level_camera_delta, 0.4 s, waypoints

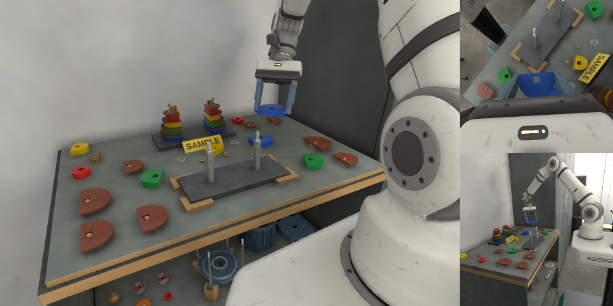R 107 227 684, -18 86 -47, -93 1 37, 71. Base. Camera 372, -1 46 89, 100 1 0

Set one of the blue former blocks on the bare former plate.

R466478419500564500490 B500500500
